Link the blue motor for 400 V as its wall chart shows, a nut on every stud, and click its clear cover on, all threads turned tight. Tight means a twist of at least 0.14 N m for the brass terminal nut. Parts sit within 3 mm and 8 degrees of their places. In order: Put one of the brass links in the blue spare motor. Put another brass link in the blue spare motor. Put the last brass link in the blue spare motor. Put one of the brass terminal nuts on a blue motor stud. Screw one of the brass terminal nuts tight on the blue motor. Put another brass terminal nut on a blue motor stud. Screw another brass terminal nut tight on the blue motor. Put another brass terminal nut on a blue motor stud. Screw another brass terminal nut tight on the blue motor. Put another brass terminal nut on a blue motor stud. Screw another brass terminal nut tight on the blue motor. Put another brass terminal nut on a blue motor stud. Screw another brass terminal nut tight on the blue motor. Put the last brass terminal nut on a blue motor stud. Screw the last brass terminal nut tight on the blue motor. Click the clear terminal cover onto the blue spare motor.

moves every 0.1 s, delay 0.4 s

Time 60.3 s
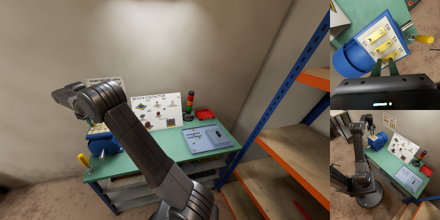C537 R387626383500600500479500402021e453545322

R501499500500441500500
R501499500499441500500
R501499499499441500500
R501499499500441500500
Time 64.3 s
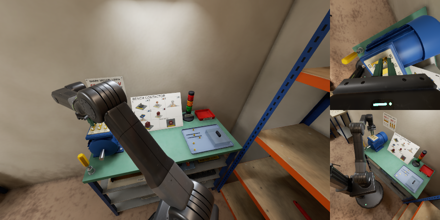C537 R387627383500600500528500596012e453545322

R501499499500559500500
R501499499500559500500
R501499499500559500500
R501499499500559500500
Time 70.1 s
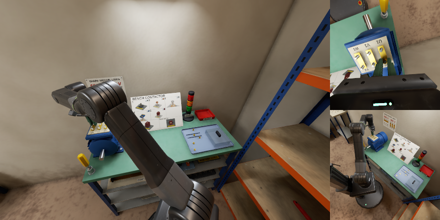C537 R387627383500600500402500520012e453545322

R501499498500559500500
R501499498500559500500
R501499498500559500500
R501499498500559500500
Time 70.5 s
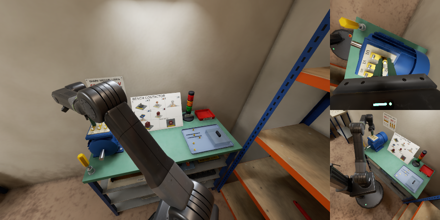C537 R387627383500600500444500583012e453545322

R501499499500559500500
R501499499500559500500
R501499499500559500500
R501499499500559500500
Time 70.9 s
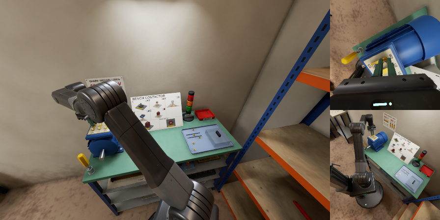C537 R387627383500600500538500593012e453545321

R501499499500559500500
R501499499500559500500
R501499499500559500500
R501499499500559500500
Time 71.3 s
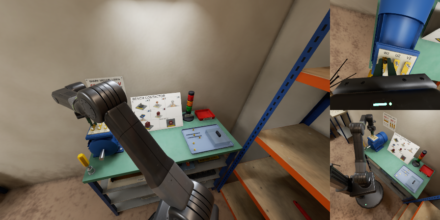C537 R387627383500600500595500530012e453545322

R501499499500558500500
R501499499500558500500
R501499499500559500500
R501499499500559500500
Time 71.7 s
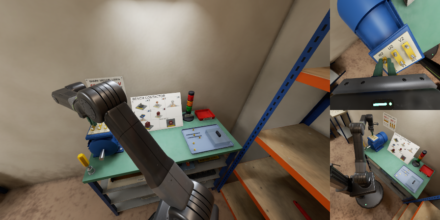C537 R387627383500600500584500446012e453545322

R501499499500555500510
R501499499500535500509
R501498498500513500500
hold
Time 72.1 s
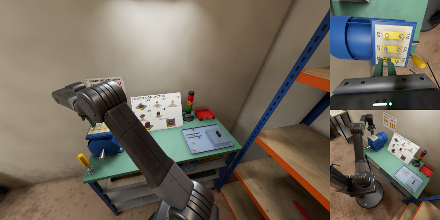C537 R387627383500600500514500401012e453546322

hold
R501500500
R501500500500496500500
R501500500500475500500
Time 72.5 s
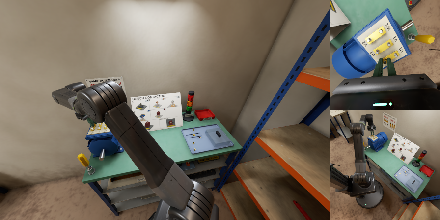C537 R387627383500600500472500404021e453545321

R501499500500453500500
R501499500500442500500
R501499500500439500500
R501499499500439500500
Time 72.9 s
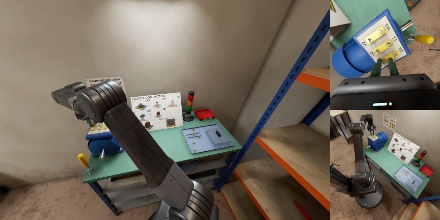C537 R387627383500600500478500402021e453545322

R501499499500440500500
R501499499500440500500
R501500500500439500500
R501500500499439500500
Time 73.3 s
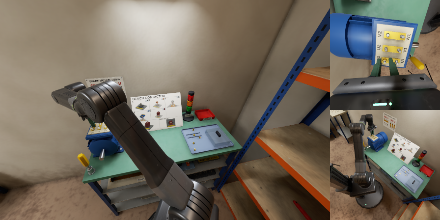C537 R386627383500600500559500419021e453546322

R502500500499439500500
R501499500500440500500
R501499499500440500500
R501499499500439500500
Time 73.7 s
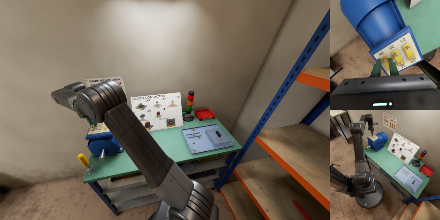C537 R386627383500600500600500496021e453546322

R501499500500443500485
R501499500500464500500
hold
hold
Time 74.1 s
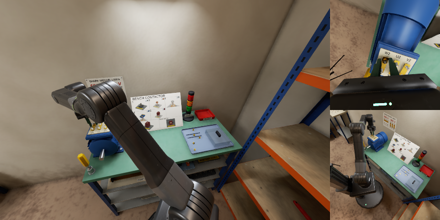C537 R386627383500600500566500575021e453546322

hold
hold
R501499499500504500500
R501499499500523500500
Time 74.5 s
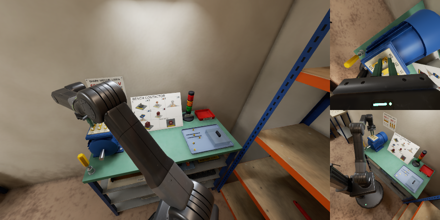C537 R387627383501600500528500596012e453546322

R501499499500545500500
R501499499500555500500
R501499498500557500500
R501499498500557500500
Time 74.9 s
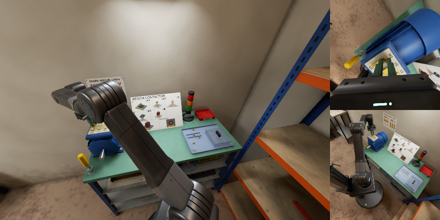C537 R387627383501600500534500594012e453546322

R501499498500557500500
R501499498500558500500
R501499498500558500500
R501499498500557500500
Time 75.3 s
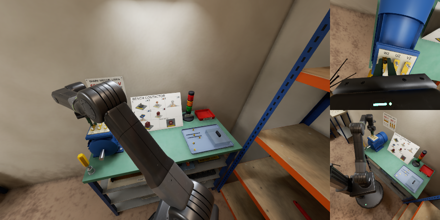C537 R387627383500600500595500531012e453546322

R501499498500557500500
R501499498500557500500
R501499498500558500500
R501499498500558500500
